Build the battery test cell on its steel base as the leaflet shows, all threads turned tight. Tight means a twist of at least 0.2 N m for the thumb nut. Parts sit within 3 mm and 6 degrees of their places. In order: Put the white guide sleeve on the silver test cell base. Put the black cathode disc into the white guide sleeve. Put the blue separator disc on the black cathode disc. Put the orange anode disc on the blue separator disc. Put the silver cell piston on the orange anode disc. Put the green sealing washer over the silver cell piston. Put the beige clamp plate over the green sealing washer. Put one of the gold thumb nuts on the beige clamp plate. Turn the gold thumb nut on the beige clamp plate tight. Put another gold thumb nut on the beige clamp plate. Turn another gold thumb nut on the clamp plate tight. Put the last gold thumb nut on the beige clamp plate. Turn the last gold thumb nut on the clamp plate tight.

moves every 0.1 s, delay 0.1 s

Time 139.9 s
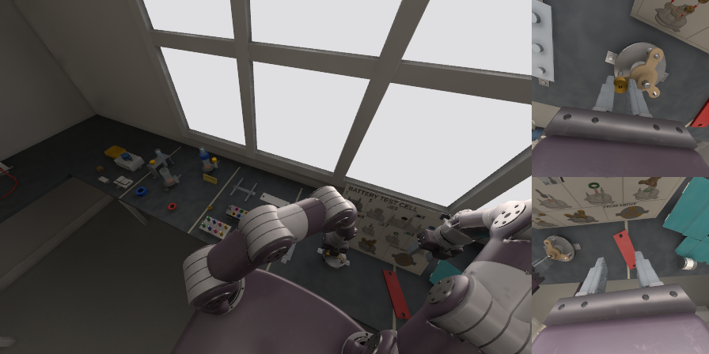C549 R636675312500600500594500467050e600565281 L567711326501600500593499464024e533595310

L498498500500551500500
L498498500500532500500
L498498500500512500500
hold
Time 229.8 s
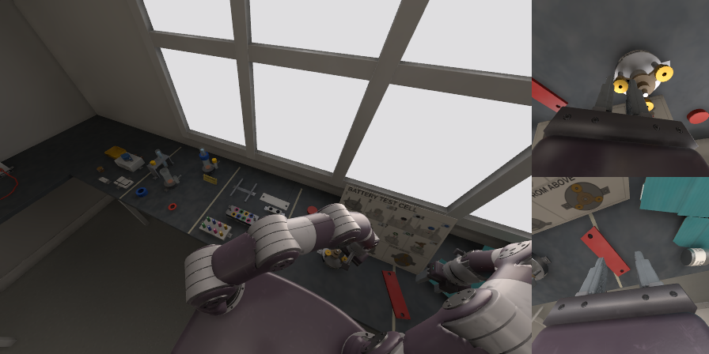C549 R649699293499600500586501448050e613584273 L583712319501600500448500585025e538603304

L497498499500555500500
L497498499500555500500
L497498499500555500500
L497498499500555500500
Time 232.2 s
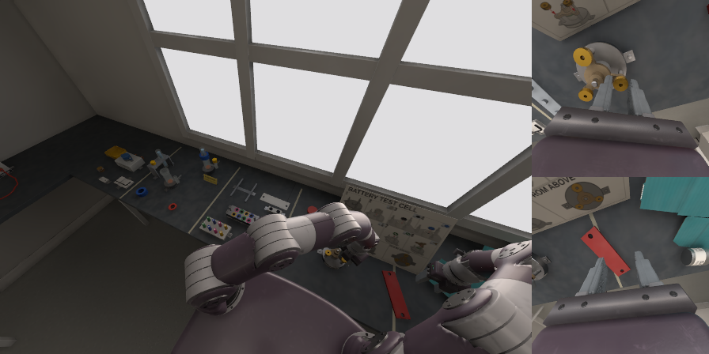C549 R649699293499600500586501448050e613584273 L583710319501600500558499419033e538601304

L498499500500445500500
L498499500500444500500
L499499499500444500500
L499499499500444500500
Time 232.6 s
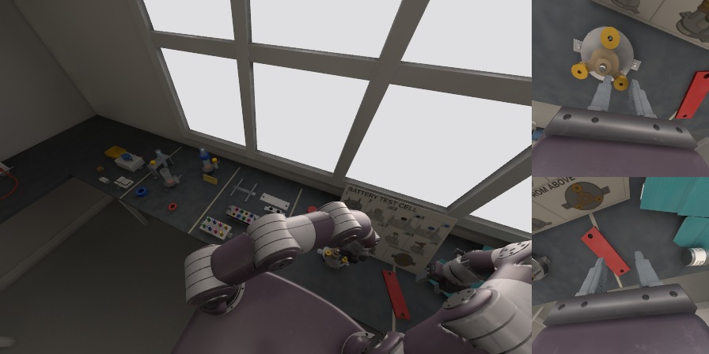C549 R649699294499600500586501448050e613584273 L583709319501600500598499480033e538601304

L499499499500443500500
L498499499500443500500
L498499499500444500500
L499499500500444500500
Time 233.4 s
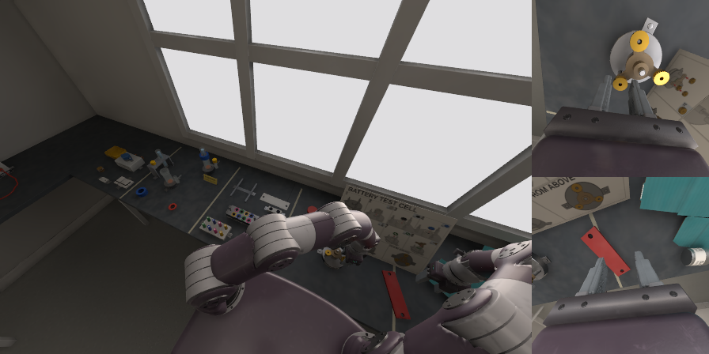C549 R649699294499600500586501448050e613584273 L583709319501600500514500599033e538601304

L499499499499443500500
L499499500499443500500
L499499500500444500500
L499498500500444500500
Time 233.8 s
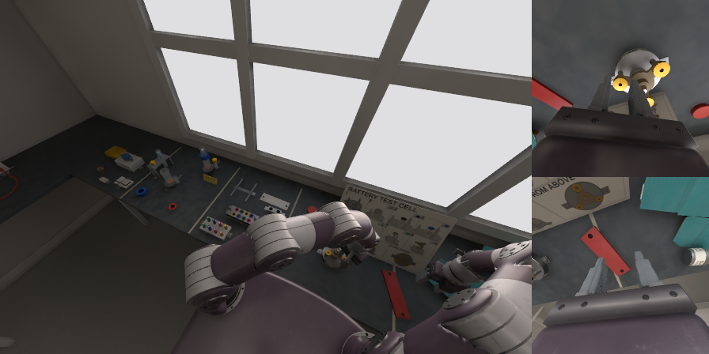C549 R649699294499600500586501448050e613584273 L583709319501600500437501578033e538601304

L498498499500444500500
L498499499500444500500
L499499499500444500500
L499499500500444500500
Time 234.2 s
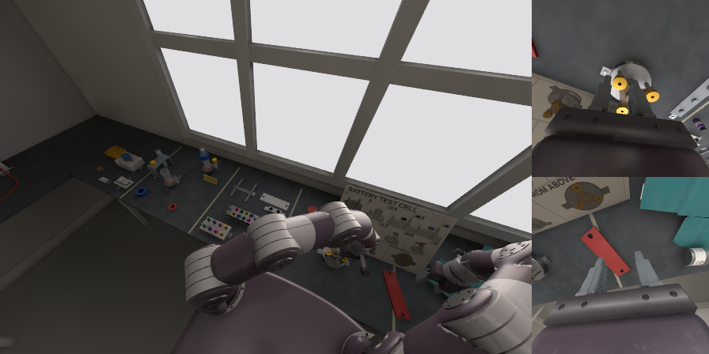C549 R649699294499600500586501448050e613584273 L583709319501600500400501507033e538601304

L499499500500443500500
L498499499500444500500
L498499499500444500500
L499500500501447500500
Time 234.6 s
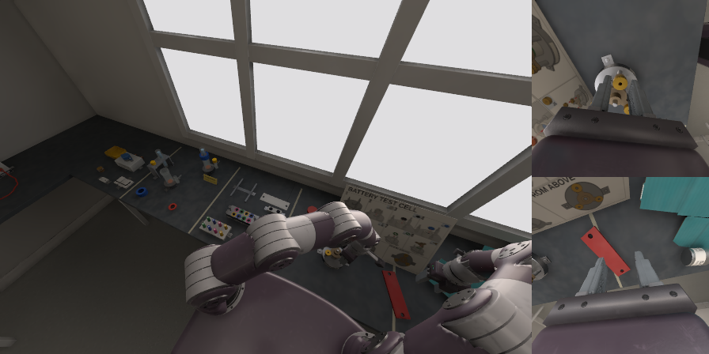C549 R649699294499600500586501448050e613584273 L583709319501600500427500432033e538601304

L499504500501459500500
L499507499500474500500
L498505499500487500500
hold
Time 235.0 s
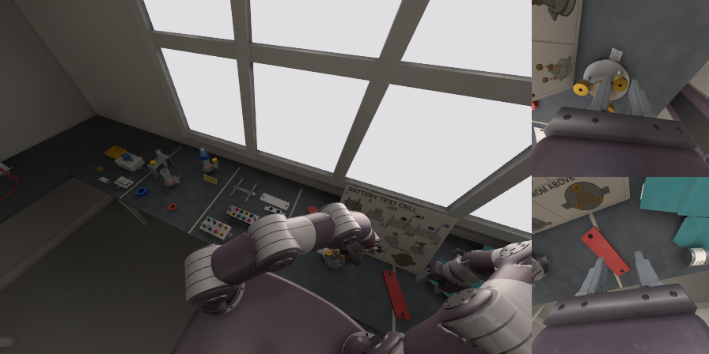C549 R649699294499600500586501448050e613584273 L583711319500600500478500402033e538603304

hold
L499499499500500499483
hold
hold
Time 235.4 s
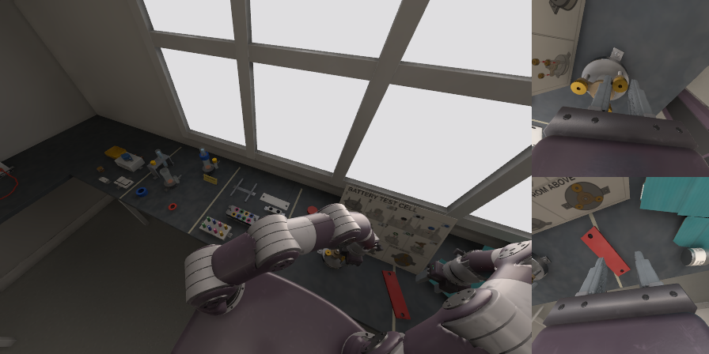C549 R649699293499600500586501448050e613584273 L583712319501600500482500402025e538603304

hold
L499499499500504500500
L499499499500522500500
L499499499500542500500
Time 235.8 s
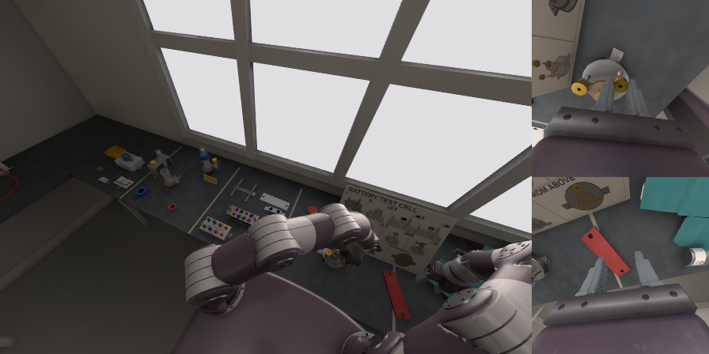C549 R649699293499600500586501448050e613584273 L583712319501600500477500403024e538603304

L499499499500553500500
L499499499500556500500
L498499499500556500500
L498499499500555500500
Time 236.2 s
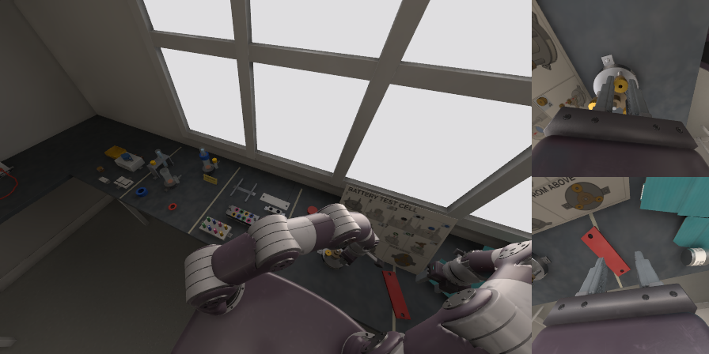C549 R649699293499600500586501448050e613584273 L583712319501600500417501445024e538603303

L498499499500555500500
L498499499500555500500
L498499498499555500500
L498499499499555500500
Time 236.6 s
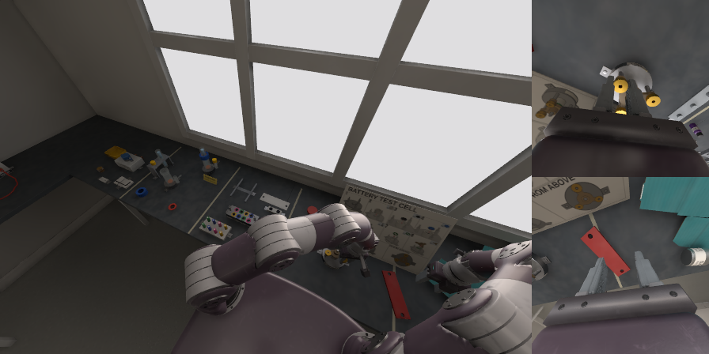C549 R649699293499600500586501448050e613584273 L583712319501600500402501521024e538603304

L498499499500555500500
L498499499500555500500
L497499499500555500500
L497499499500554500500
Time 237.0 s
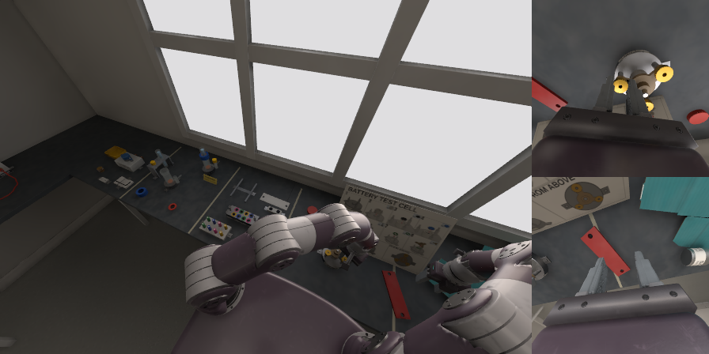C549 R649699293499600500586501448050e613584273 L584712319501600500447501585024e538603304

L497499499500555500500
L497499499500555500500
L497499499500554500500
L497499499500554500500
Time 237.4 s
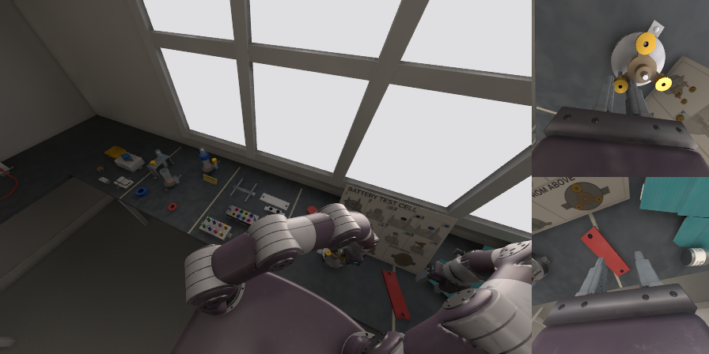C549 R649699293499600500586501448050e613584273 L583712319501600500524500597024e538603304

L497499500500555500500
L497499500501555500500
L497499500501555500500
L498499500500555500500
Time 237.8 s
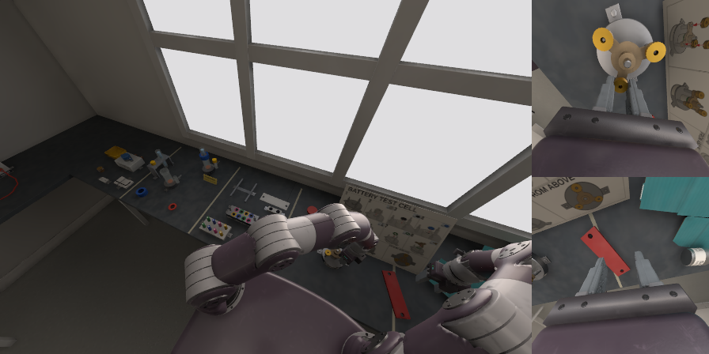C549 R649699294499600500586501448050e613584273 L583712319501600500586499551024e538603304

L498499500500555500500
L498499500500555500500
L498499500501555500500
L498499500501554500500
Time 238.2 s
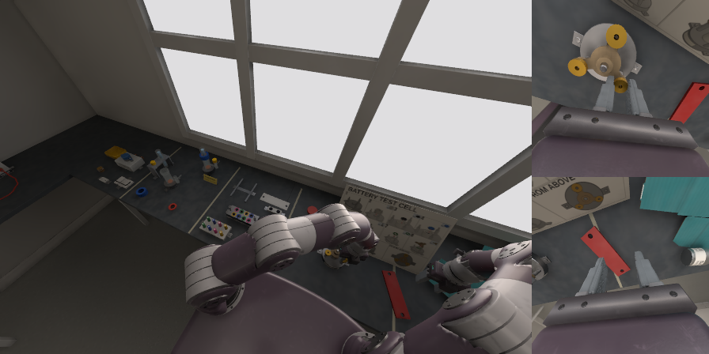C549 R649699294499600500586501448050e613584273 L583712319501600500596499474024e538603304

L498499500500554500500
L498499500500551500500
L498498500500533500500
L498498500500513500500
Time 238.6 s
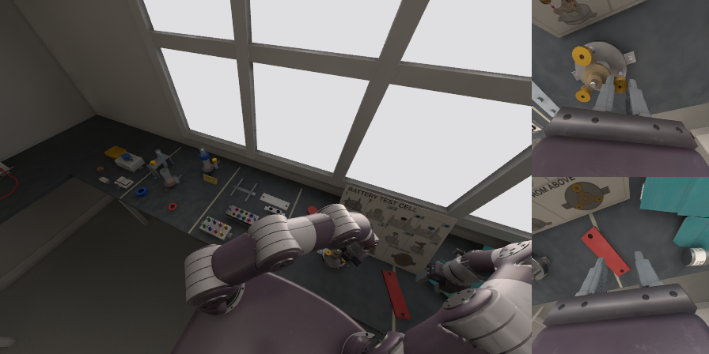C549 R649699294499600500586501448050e613584273 L583712319501600500554500416024e538603304

hold
hold
L498498500500500500510
L498498500500500500504
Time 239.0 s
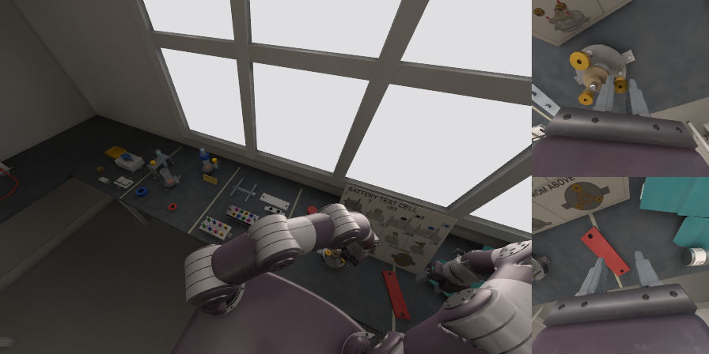C549 R649699294499600500586501448050e613584273 L583712319501600500549500413026e538603304

L499498499500498500500
L499495499500491500500
L499492499500482500504
L499493500500467500500
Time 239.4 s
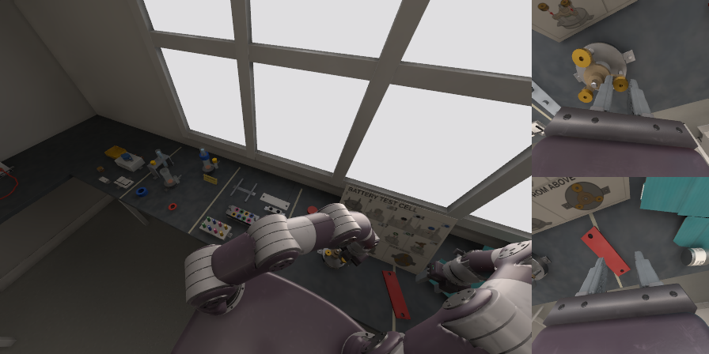C549 R649699293499600500586501448050e613584273 L583710319501600500556500417029e538602304

L498497500500453500500
L498499500500445500500
L499499499500444500500
L499499499500444500500
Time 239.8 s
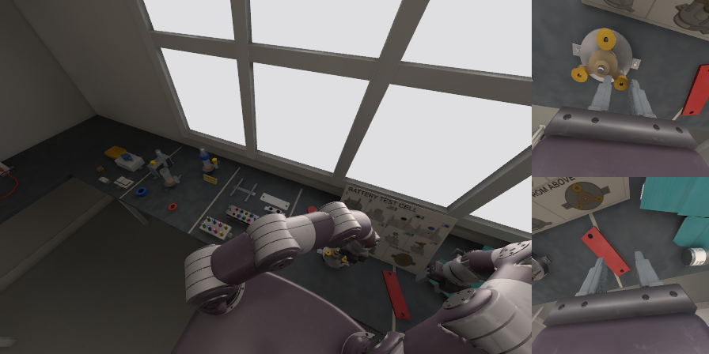C549 R649699294499600500586501448050e613584273 L583709319501600500596499471032e538601304

L499499499500444500500
L498499500500444500500
L499499500500444500500
L499499499500445500500
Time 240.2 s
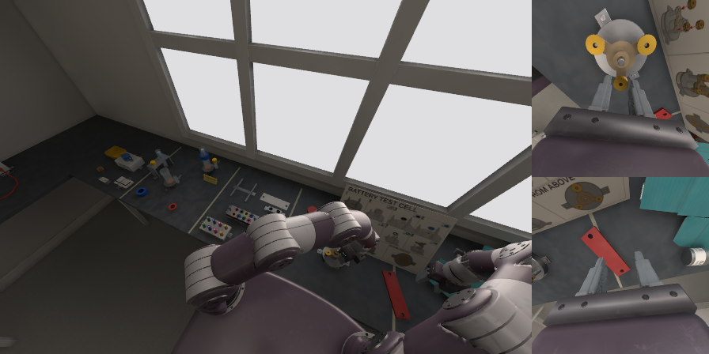C549 R649699294499600500586501448050e613584273 L583709319501600500586499550032e538601304

L499499499500444500500
L498499499500444500500
L498499500500444500500
L499499500500444500500
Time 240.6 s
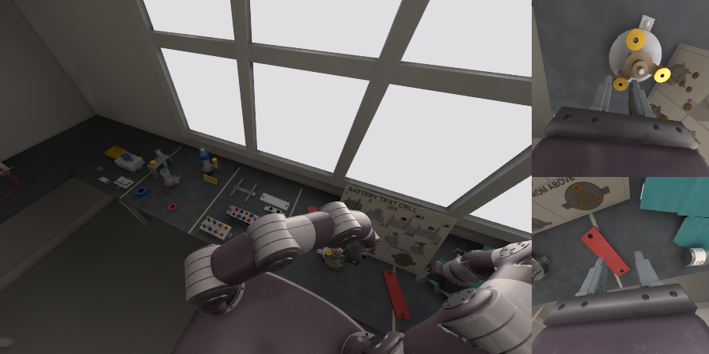C549 R649699294499600500586501448050e613584273 L583709319501600500523500597032e538601304

L499499500500444500500
L499499499500444500500
L498499499500444500500
L498499499500444500500
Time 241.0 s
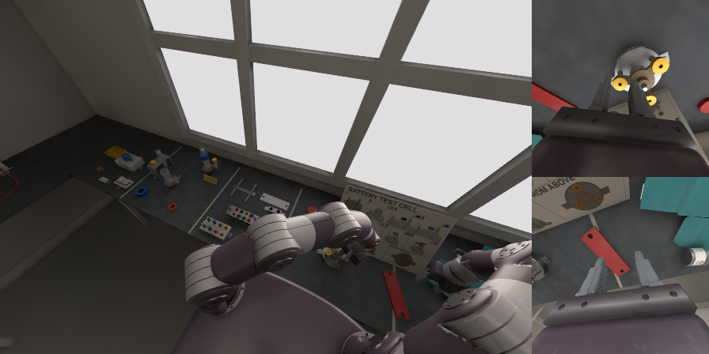C549 R649699294499600500586501448050e613584273 L583709319501600500445500583032e538601304

L499499500500444500500
L499499500500444500500
L499499500500444500500
L498499499500444499500
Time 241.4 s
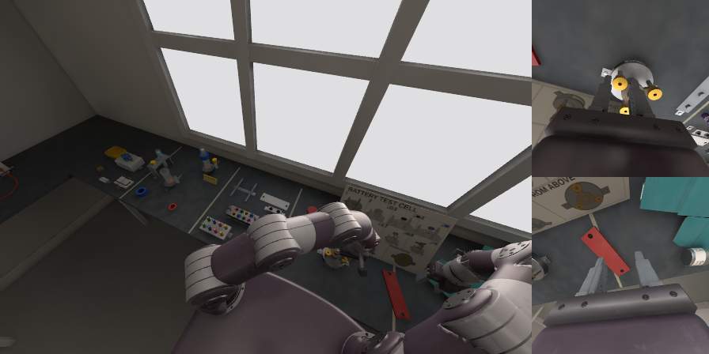C549 R649699294499600500586501448050e613584273 L583710319500600500401500517032e538601304

L498499499500444499500
L499499499500444500500
L499499500500444500500
L499499500500444500500
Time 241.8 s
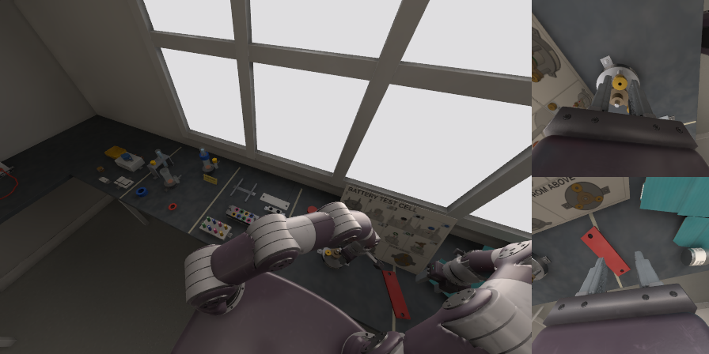C549 R649699294499600500586501448050e613584273 L584710319501600500420501440032e538601304

L498499499500446500500
L498503499500459500500
L499507499500474500500
L499506500500487499500
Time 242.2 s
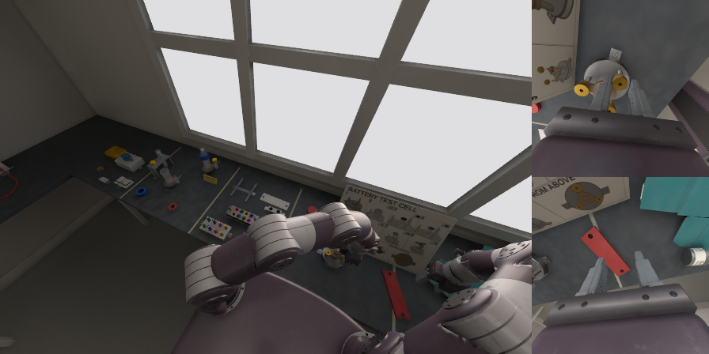C549 R649699294499600500586501448050e613584273 L583711319501600500475500403032e538602304

hold
hold
L498499499500501500484
hold
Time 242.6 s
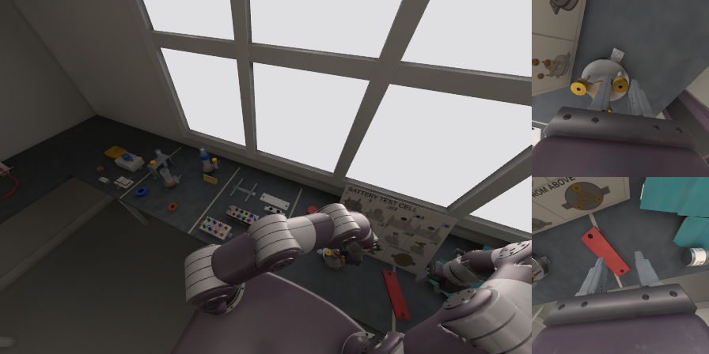C549 R649699293499600500586501448050e613584273 L583712319501600500483500402032e538603304

hold
hold
L499499499500504500500
L499499499500522500500
L499499499500542500500
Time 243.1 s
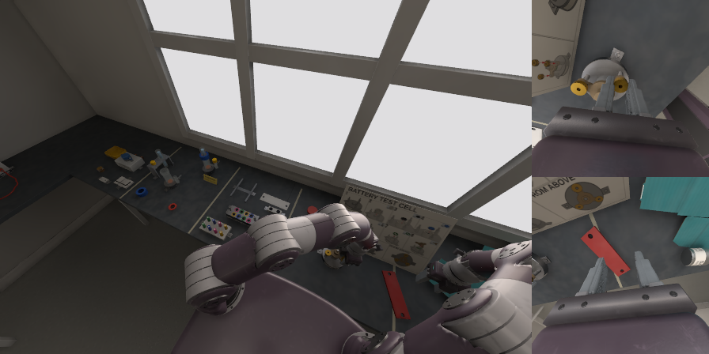C549 R649699293499600500586501448050e613584273 L583712319501600500480500402025e538603304

L499499499500552500500
L499499499500555500500
L499499499500555500500
L498499499500555499500
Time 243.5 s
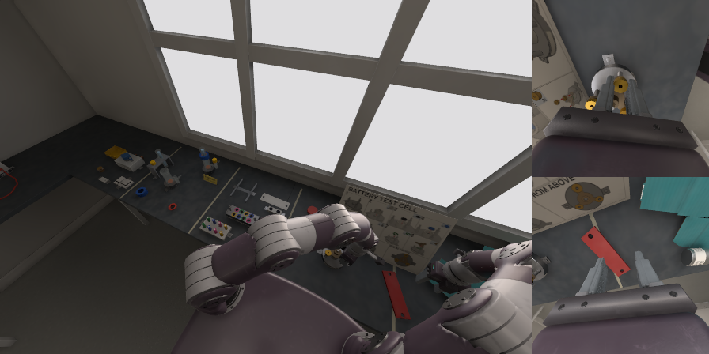C549 R649699293499600500586501448050e613584273 L583712319501600500423500437025e538603304

L498499499500555499500
L498499498500554500500
L498499498500554500500
L498499498500555500500
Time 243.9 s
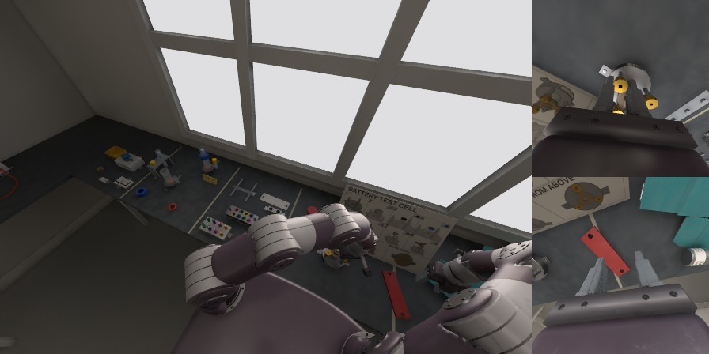C549 R649699293499600500586501448050e613584273 L583712319501600500401501511025e538603304

L497498498500555500500
L497498499500555500500
L497498499500555501500
L497498499500555501500
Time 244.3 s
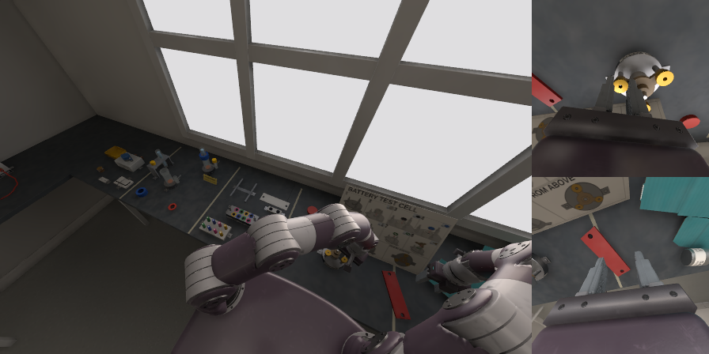C549 R649699293499600500586501448050e613584273 L583712319502600500439501579024e538603304

L497498499500555500500
L497498499500555500500
L497498499500554500500
L497498500500555500500
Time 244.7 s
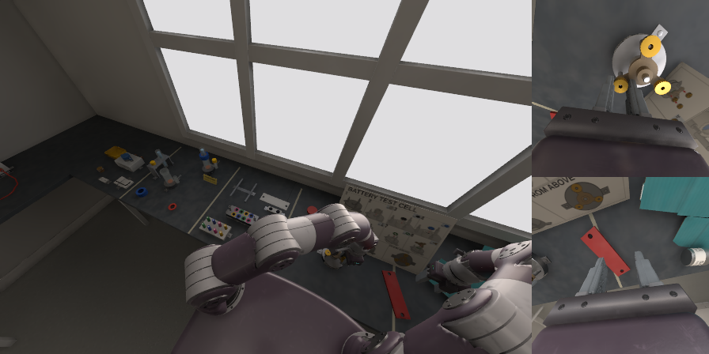C549 R649699293499600500586501448050e613584273 L583712319501600500514500599024e538603304

L497498500500555500500
L497498500501555500500
L497498500501555500500
L497498500501555500500
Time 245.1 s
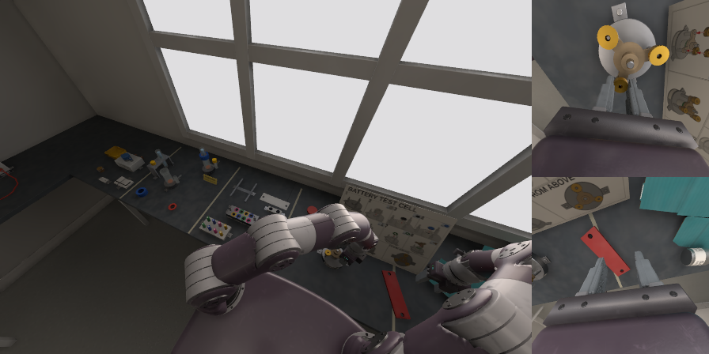C549 R649699294499600500586501448050e613584273 L583712319501600500581499559024e538603304

L497498500500555500500
L498498500500555500500
L498498500500555500500
L498498500501555500500
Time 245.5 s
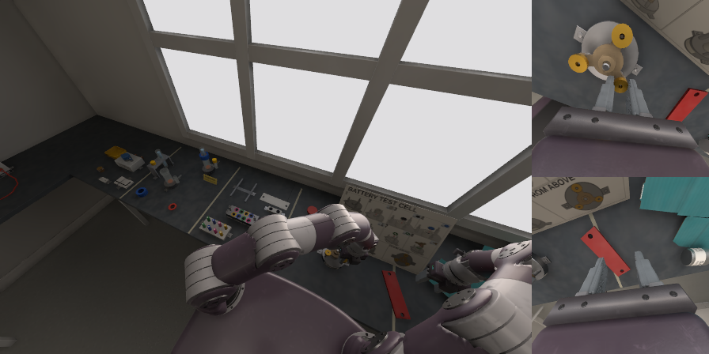C549 R649699294499600500586501448050e613584273 L583712319501600499599499483024e538603304

L498498500501555499500
L498498500500551500500
L498498500500532500500
L498498500500512500500
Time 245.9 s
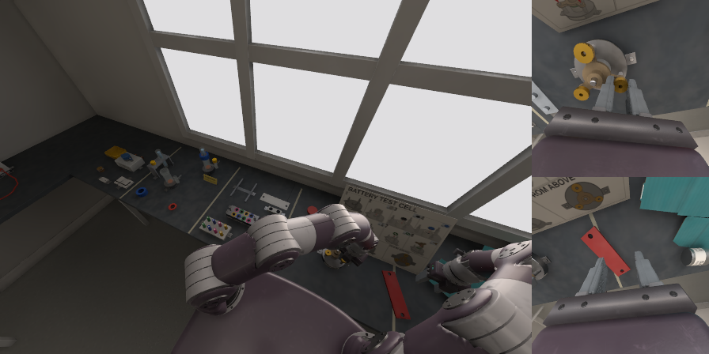C549 R649699293499600500586501448050e613584273 L583712319501600500558500418024e538603304

hold
hold
L499498500500500500510
L499498500500500500504
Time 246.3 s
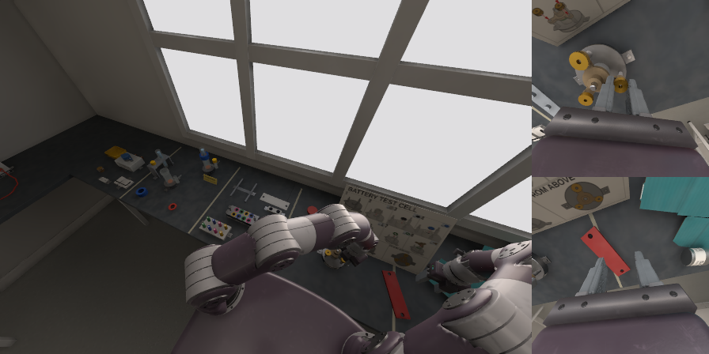C549 R649699294499600500586501448050e613584273 L583712319501600500549500413024e538603304

hold
hold
L498499499500498500500
L498495499500492500500
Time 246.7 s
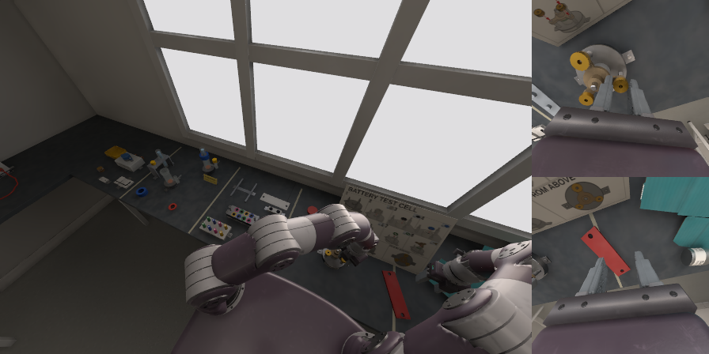C549 R649699294499600500586501448050e613584273 L584712319501600500549500413028e538603304

L499492499500483500504
L499494500500467500500
L498498500500452500500
L498499499500445500500
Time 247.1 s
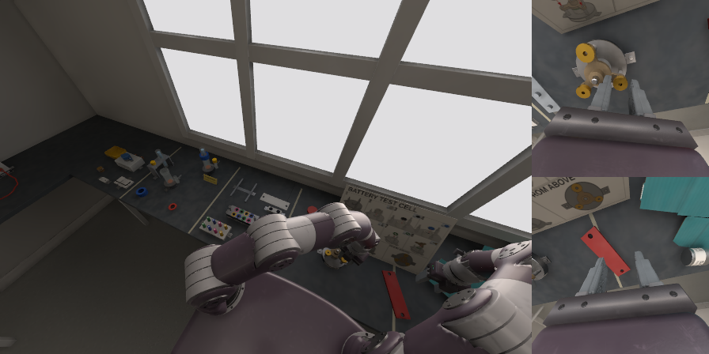C549 R649699294499600500586501448050e613584273 L583710319501600500570499429032e538602304

L498499499500444500500
L498499499500444500500
L499499500500444500500
L499499500500443500500
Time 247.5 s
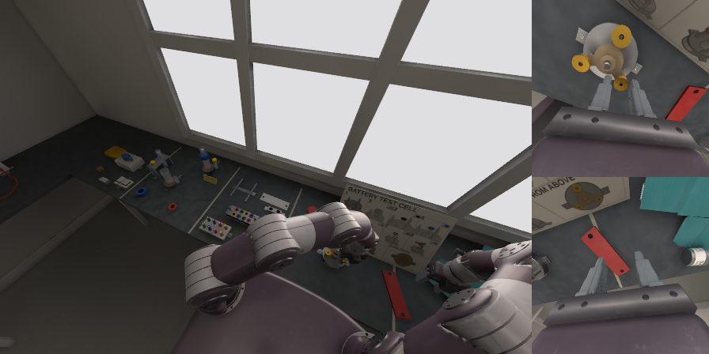C549 R649699294499600500586501448050e613584273 L583710319501600500600499501032e538601304

L499499500500444500500
L499499499500444500500
L499499499500444500500
L498499499500444500500
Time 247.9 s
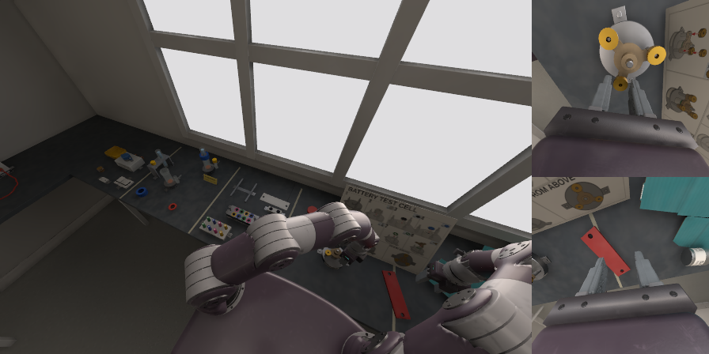C549 R649699294499600500586501448050e613584273 L583710319501600500567499574032e538601304

L498499500500443500500
L499499500500443500500
L499499500500444500500
L498499499500444500500
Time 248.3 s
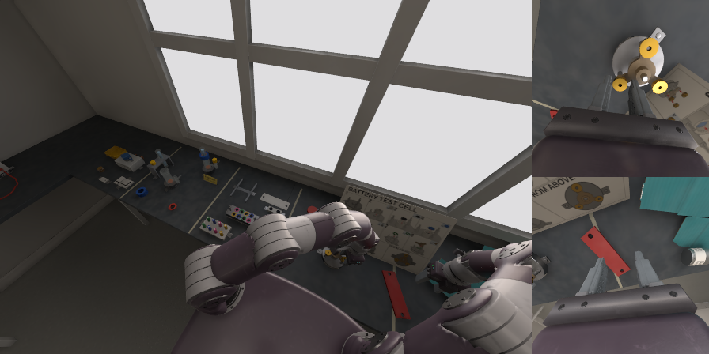C549 R649699294499600500586501448050e613584273 L583710319501600500492500600032e538601304

L498499499500444500500
L499498499500443500500
L499499499500443500500
L499499500500444500500
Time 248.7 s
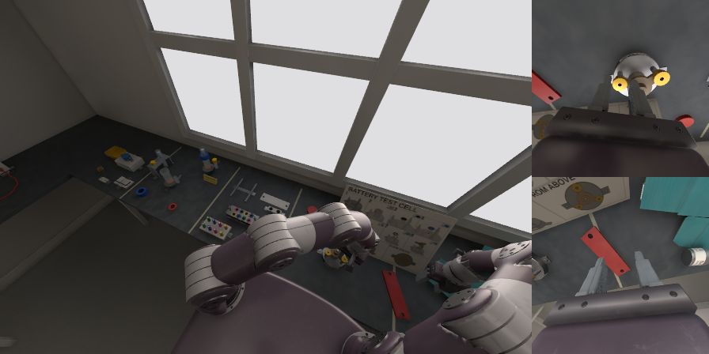C549 R649699294499600500586501448050e613584273 L583710319501600500422500562032e538601304

L498500500500446500500
L498503500500458499500
L498507499500474499500
L498506499500488500500
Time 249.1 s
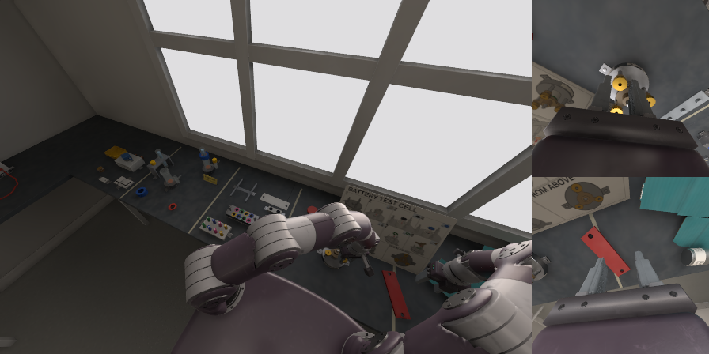C549 R649699294499600500586501448050e613584273 L583711319501600500400501493032e538602304

L499502499500496500500
hold
L499498500500500500484
hold
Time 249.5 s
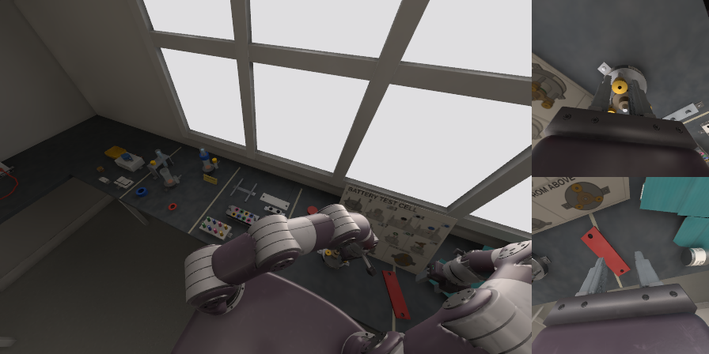C549 R649699294499600500586501448050e613584273 L583712319501600500402501482032e538604304

hold
hold
L498499499500504500490
L498499499500522500490
